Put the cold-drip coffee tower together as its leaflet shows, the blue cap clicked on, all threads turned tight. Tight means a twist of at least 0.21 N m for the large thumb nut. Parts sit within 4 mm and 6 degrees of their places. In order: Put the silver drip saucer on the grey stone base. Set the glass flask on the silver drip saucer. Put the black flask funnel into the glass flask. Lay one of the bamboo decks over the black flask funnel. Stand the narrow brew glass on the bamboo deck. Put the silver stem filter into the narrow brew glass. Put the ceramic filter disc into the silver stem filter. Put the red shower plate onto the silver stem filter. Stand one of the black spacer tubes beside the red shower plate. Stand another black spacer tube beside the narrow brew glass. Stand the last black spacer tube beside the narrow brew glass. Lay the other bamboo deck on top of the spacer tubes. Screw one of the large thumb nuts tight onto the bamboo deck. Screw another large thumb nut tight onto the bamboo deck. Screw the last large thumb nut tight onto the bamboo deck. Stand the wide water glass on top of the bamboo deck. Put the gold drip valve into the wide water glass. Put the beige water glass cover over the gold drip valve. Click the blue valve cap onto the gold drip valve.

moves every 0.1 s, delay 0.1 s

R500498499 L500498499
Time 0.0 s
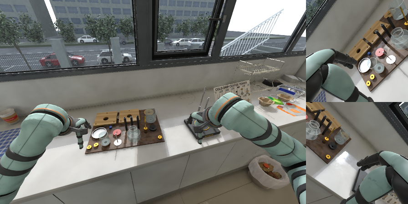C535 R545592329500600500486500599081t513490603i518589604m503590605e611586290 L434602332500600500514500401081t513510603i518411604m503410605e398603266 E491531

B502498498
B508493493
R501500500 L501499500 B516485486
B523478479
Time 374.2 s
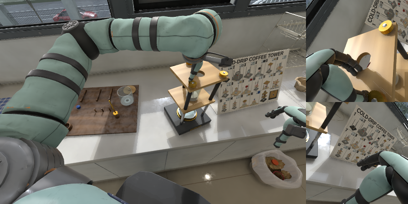C551 R589585287500600500539500592081t513490603i518589604m503590605e634546213 L539573336500600499462499408034t510481604i520435606m505434605e456536329 E522545

L505499490t506501500
L501499489t503504501
L497499489t500506501
L494499490t498508501
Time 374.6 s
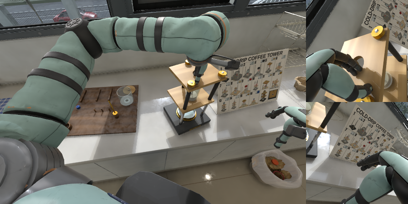C551 R588586287500600500539500592081t513490603i518589604m503590605e633545213 L541573333500600500462500407032t519478604i520434606m505434605e458534329 E522545

L492500492t495509501
L490500494t494511501
L488500496t492510500m500501500
L490500499t491507500
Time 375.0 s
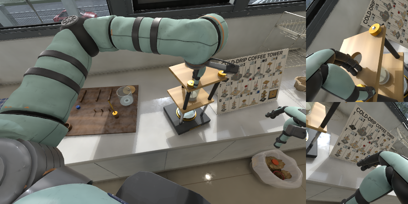C551 R588586287499600500539500592081t513490603i518589604m503590605e633545213 L538573330500600500462500407040t519486605i520434606m505434605e457533329 E522545

Lt490504499
hold
L498500501t495497500
Lt497496500i500501499
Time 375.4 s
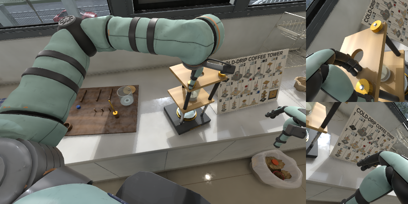C550 R589585287500600500539500592081t513490603i518589604m503590605e633546213 L537573330501600500462500407046t510493604i520434605m505435605e456533329 E522545

L496499502t499494500
L493499505t500493500
L493499508t501492500i500499500
L496499510t501491501i500499501m500499501
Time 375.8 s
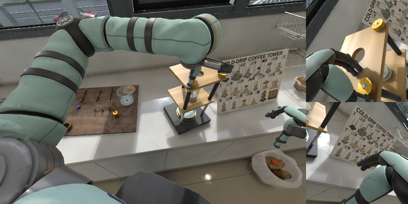C550 R589586287500600500539500592081t513490603i518589604m503590605e633546214 L536574332500600500462500407045t510493604i520435605m505435605e454533329 E522545

L500499511t502490500
L503500511t503488500m500498501
L507500509t506488500
L509500505t508489500
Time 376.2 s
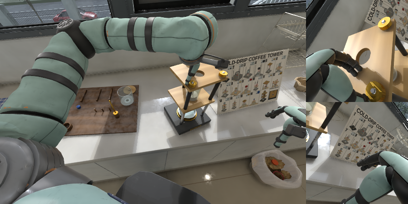C550 R589585287500600500539500592081t513490603i518589604m503590605e634546213 L537573336500600500462500408040t507488604i520435605m505436605e454535329 E522545

L510500501t508493500m500497501
L510500497t509496500
L508500493t507501500
L505500491t504504500m501497501
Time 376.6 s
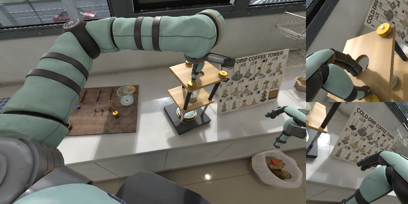C551 R589586287500600500539500592081t513490603i518589604m503590605e633546213 L540573336500600500462500407031t514478604i520435606m505435605e457535329 E522545

L505499489t502506500
L507497489t500507500m501499500
L506493492t498507501
L502487496t496505501m500501500e504498499
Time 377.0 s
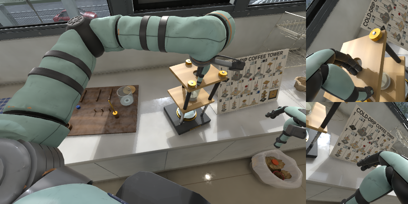C551 R589585287500600500539500592081t513490603i518589604m503590605e633545213 L543573332500600500462500407038t517483604i520435606m506432606e461533328 E522545

L499488499m500502500e500500500
L498494500e500500500
hold
hold
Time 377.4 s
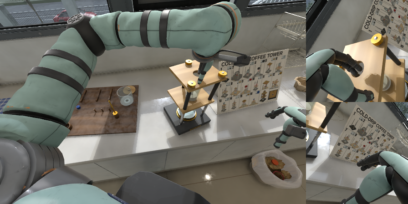C550 R589586287500600500539500592081t513490603i518589604m503590605e633546213 L543570332500600499462500407041t513487605i520435606m506434606e461532328 E522545

L492498494
L484498490
L481498489
L482498489
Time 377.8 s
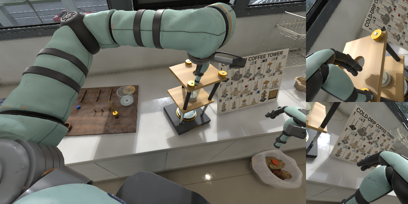C551 R588586287499600500539500592081t513490603i518589604m503590605e633546213 L539569329500600500462500407041t513488605i520434606m506434606e458531328 E522545

L489502493
L496507498
L499508500
L500506500
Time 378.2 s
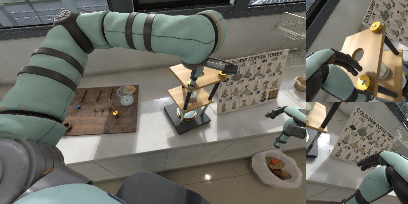C550 R589586287500600500539500592081t513490603i518589604m503590605e633546213 L536572327500600500462500407041t513488605i520434606m506434606e455531328 E522545

L499503499
hold
hold
hold
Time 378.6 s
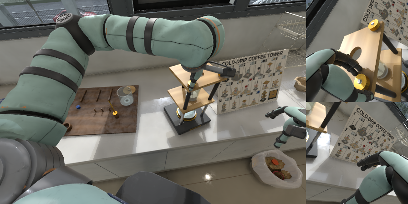C551 R589586287500600500539500592081t513490603i518589604m503590605e633546213 L536573327500600500462500407041t513488605i520434606m506434606e455532328 E522545

hold
Lt500496500i500503500m500504500
Lt500494500i500506500m500506500
Lm500506500
Lt500494500i500506500m500506500
Lt500495500i500506500m500506500
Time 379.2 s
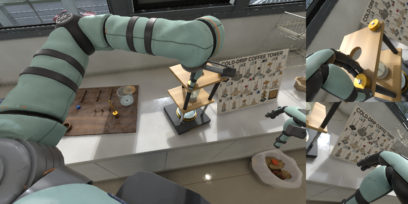C551 R589586287500600500539500592081t513490603i518589604m503590605e633546213 L536573327500600499462500407031t513483605i520439606m506439606e455532328 E522545

Lt500495500i500506500m500506500
Lt499500499i500506499m500506499
Li500506499m500501499
Lt500490498i499504499m499505498
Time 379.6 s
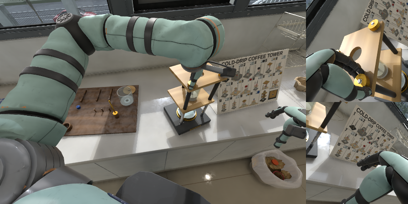C550 R589586287500600500539500592081t513490603i518589604m503590605e633546213 L536573327500600500462500407024t513481605i520445606m506444606e455532329 E522545

Lt502477494i499508498m499509496
Lt503468489i498512496m499514494
Lt502474491i498510496m499511495
Lt502476492m499512495
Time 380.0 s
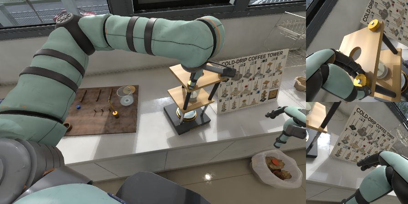C550 R589586287500600500539500592081t513490603i518589604m503590605e633546213 L536573327500600500462500407020t513479605i520447605m505445605e455532329 E522545

hold
Lt502473490i498512496m500514494
Lt502470487i498513495m500515493
Lt503467486i498515495m500516493
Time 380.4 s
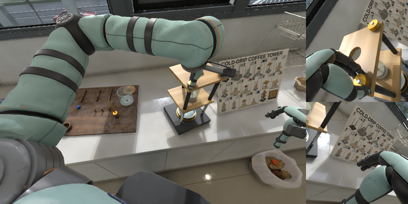C550 R589586287500600500539500592081t513490603i518589604m503590605e633546213 L536573327500600499462500407020t514478605i520447605m505445605e455532329 E522545

hold
L498500500
L498502500t502468486
L498503500
L498504500500501500500
L498505500500506500500
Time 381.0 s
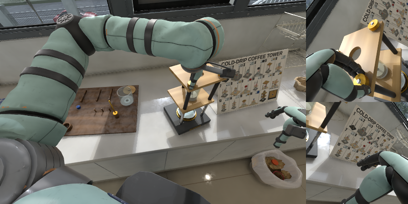C550 R589586287500600500539500592081t513490603i518589604m503590605e633546214 L536574327500600500462500407019t514478605i520447605m506445605e455532329 E522545

L498504500500512500500
L498504500499515500500
L498504500499514500500
L498504500500509500500
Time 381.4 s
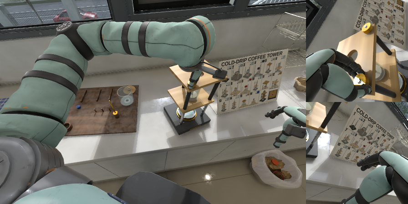C550 R589586288500600500539500592081t513490603i518589604m503590605e633546214 L536574328501600500447500415019t515478605i520447605m506446605e452536330 E522545

hold
hold
hold
L498504500500509500500t498468486i498515494
L498504500500516500500
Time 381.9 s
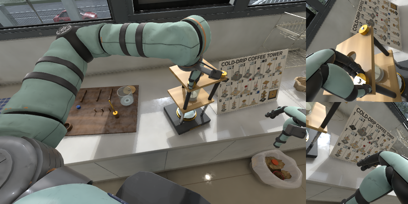C550 R589586288500600500539500592081t513490603i518589604m503590605e633546214 L536574328501600500443501418019t516478605i520447605m506446605e450538330 E522545

L498504500500511500500
hold
hold
L498504500500509500500e496515501
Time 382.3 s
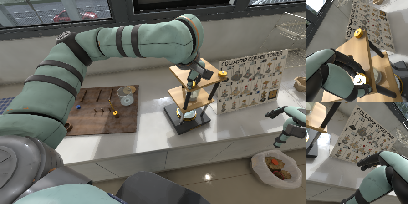C550 R589586288500600500539500592081t513490603i518589604m503590605e633546214 L536574327501600500431501427019t516478604i521447605m506446605e448542331 E522545

L498504500500516500500
L498504500500511500500
L498504500500504500500
hold
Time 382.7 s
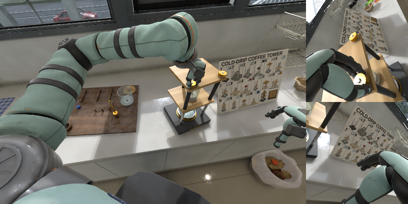C550 R589586288500600500539500592081t513490603i518589604m503590605e633546214 L536574327501600500422501438019t515478604i521447605m505446605e446546331 E522545

Lt497469486
L498504501500502500500
L498504500500509500500
L498504500500514500500
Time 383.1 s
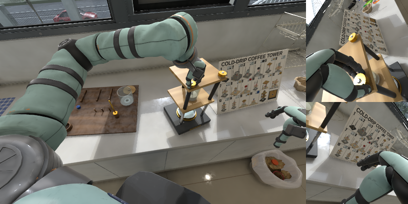C550 R589586288500600500539500592081t513490603i518589604m503590605e633546214 L536574327501600500421501439019t515478604i521447605m505446605e446546331 E522545

L498504501500511500500
hold
hold
hold
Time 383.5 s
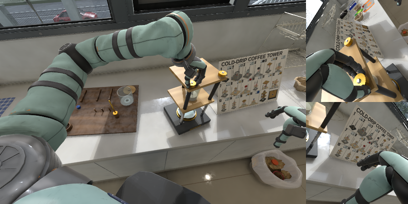C550 R589586288500600500539500592081t513490603i518589604m503590605e633546214 L536574327501600500413501451019t513478604i521448605m505446605e444549331 E522545

L498504501499508500500
L498504501499515500500
L498504501500512500500
hold
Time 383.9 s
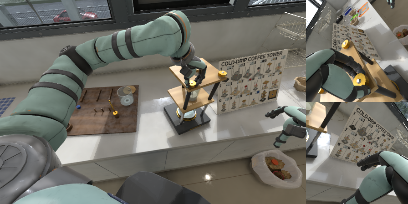C550 R589586288500600500539500592081t513490603i518589604m503590605e633546214 L536574327501600500408501461019t513478604i521448605m505446605e444551331 E522545

hold
L498504501499508501500
L498504501499515501500
L498504501500512500500
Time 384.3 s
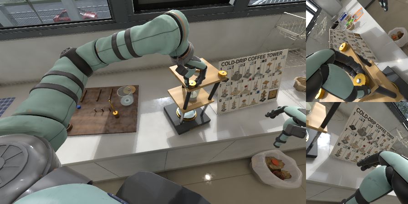C550 R589586288500600500539500592081t513490603i518589604m503590605e633546214 L536574327501600500405501469019t513478604i521448605m505446605e443552331 E522545

hold
hold
L498504501500508501500
L498503501500515501500
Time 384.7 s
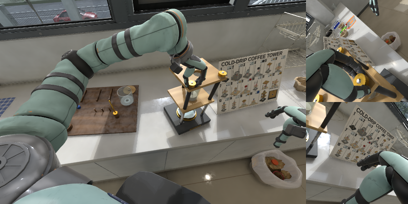C550 R589586288500600500539500592081t513490603i518589604m503590605e633546214 L536574327501600500402501479019t513478604i521448605m505446605e443554331 E522545

L498504501499512500500
hold
hold
hold
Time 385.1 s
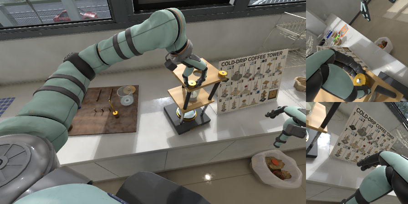C550 R589586288500600500539500592081t513490603i518589604m503590605e633546214 L536574327501600499400501493019t513478604i521448605m505446605e444556331 E522545

L498504501500509500500
L498504501500515500500
L498504501500511500500
hold
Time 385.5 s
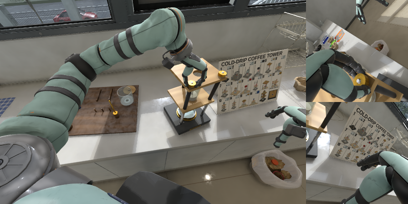C550 R589586288500600500539500592081t513490603i518589604m503590605e633546214 L536574327501600500400501504019t514478604i521448605m505446605e444557331 E522545

hold
L498504501500509500500
L498504502500516500500e508512499
L499503502500512500500e507510499
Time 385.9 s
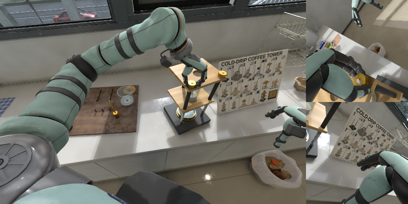C550 R589586288500600500539500592081t513490603i518589604m503590605e633546214 L536574327501600500401501513019t514478604i521448605m505446605e445557331 E522545

hold
hold
hold
L498504501500509500500
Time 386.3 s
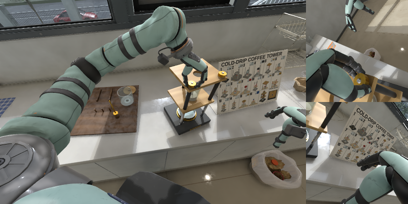C550 R589586288500600500539500592081t513490603i518589604m503590605e633546214 L536574327501600500403501522019t515478604i521447605m505446605e447559331 E522545

L498504501500516500500
L499503501500512500500t497469487i496516494m499515494
hold
hold
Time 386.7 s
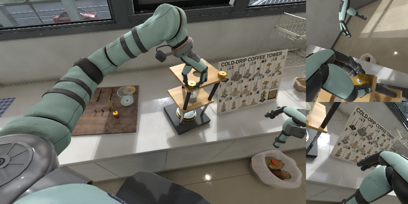C550 R589586288500600500539500592081t513490603i518589604m503590605e633546214 L536574327501600499407501536019t516478604i521447605m505446605e449560331 E522545

hold
L499504502500508500500
L499504502500515500500
L499503502500512500500t495469487
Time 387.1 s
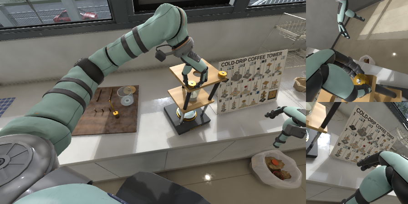C550 R589586288500600500539500592081t513490603i518589604m503590605e633546214 L536574327501600499409501541019t515478604i519446605m504446605e450560331 E522545

hold
hold
Lt492469487
L499504501501502501500
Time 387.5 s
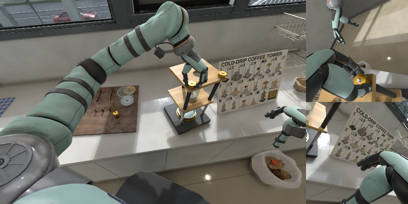C550 R589586288500600500539500592081t513490603i518589604m503590605e633546214 L536574327501600499413501550019t517477604i519446605m504446605e451560331 E522545

L499504501501509501500
L499504502500515500500
L499504502500511500500t491469486i499517493
hold
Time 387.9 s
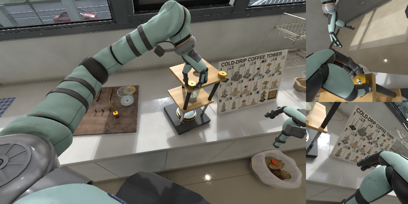C550 R589586288500600500539500592081t513490603i518589604m503590605e633546214 L536574327501600499420501559019t516477604i519446605m504446605e453560331 E522545

L499504502500502500500
hold
Lt490470487m501516493
L500503502t496477492i497512496m501513495
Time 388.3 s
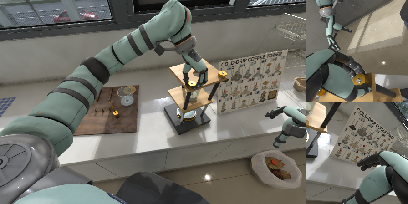C550 R589586288500600500539500592081t513490603i518589604m503590605e634546214 L536574328501600499422501562018t515477604i521447605m504445605e454560331 E522545

L500501501t499492498i499504499m501505499
L500499501t503500500i499500500m499500500
L499498501t502501500i500499500m499499500
L499498500t501501500m499498500
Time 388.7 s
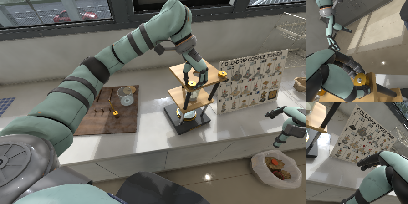C550 R589586288500600500539500592081t513490603i518589604m503590605e633546214 L536574327500600499422501562021t514479605i521445606m504445606e454559331 E522545

L499495499t500502499i500499499m500498499
L498492499t499505499i500496499m500495499
L498490499t498509500i500490500m501491500
L499490499t498507500i499489499
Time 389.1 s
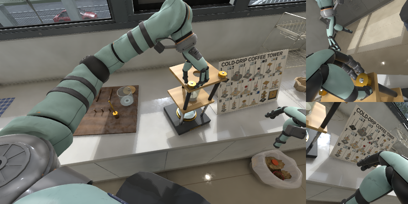C550 R589586287500600500539500592081t513490603i518589604m503590605e633546213 L535572327500600499422501563027t515481604i521442605m503442605e454558330 E522545

L499492499t498504500i499494500m502495500
L499494499i499499500
hold
Lt499500500
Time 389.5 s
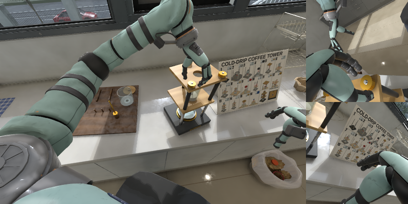C550 R589586287500600500539500592081t513490603i518589604m503590605e633546213 L535569327500600499422501563041t513487604i520433605m505435605e454556331 E522545

hold
hold
L499499499500483500500t500494500i500505500m500505500
L499499499500466500500t500488500i500511500m500511500
L498499499500462500500t500491500i500509500m500509500e479498500
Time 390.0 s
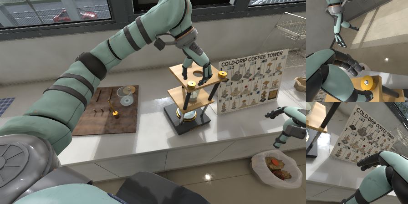C550 R589586287499600500539500592081t513490603i518589604m503590605e633546213 L535569327500600500412500548036t513485604i520436605m505437605e452556330 E522545

L498499499500462500500t501493499i500503499m500503499
L498500499500461500500t500501500i500501500m500501500
L499499499500461500500t500498500i500503500m500503500
L499499498500461500500t500499501i500503501e498482500
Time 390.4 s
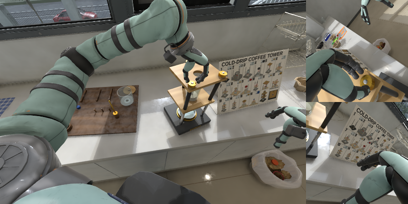C550 R589586287500600500539500592081t513490603i518589604m503590605e633546213 L535570327500600500401500490023t513478604i520443605m505443605e444551331 E522545

L499499498500464499500t500497500i500503500
L500499499500477499500t500493499i499503499m500504499
Lt501482494i499509497m499509497
Lt500499500i500501500m500501500
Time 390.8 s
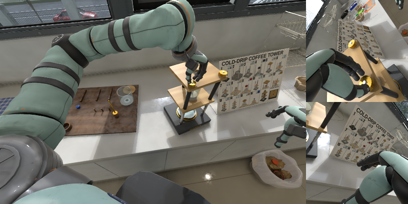C551 R588585287500600500539500592081t513490603i518589604m503590605e633545213 L535569327501600500414500450014t513473604i520447605m505448605e444543330 E522545

Lt501494498i500504499m500503499
Lt499509503i501495502m501495502
hold
hold
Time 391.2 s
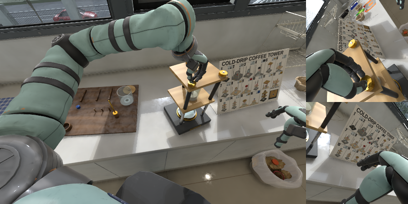C551 R589585287500600500539500592081t513490603i518589604m503590605e633545213 L535569327501600500414500450008t513470603i520449605m505449604e444543330 E522545

hold
hold
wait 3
L498501499
L499503498
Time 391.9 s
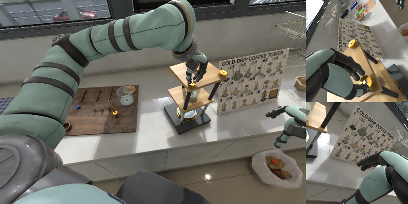C551 R589585287500600500539500592081t513490603i518589604m503590605e633545213 L535569327501600500414500450016t512475604i520446606m506447605e444543330 E522545

L499504499
L499504499m500499500
L499506498
L498508499
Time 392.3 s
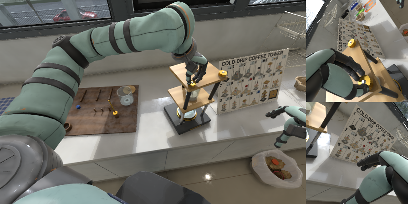C551 R589585287500600500539500592081t513490603i518589604m503590605e633545213 L536570327501600500414501450015t512475604i520446606m506447604e444544331 E522545

L498510499t501501500m500498502
L499511499
L499512499
Li499502499m500497502
Lt501495499i499504499m500500501
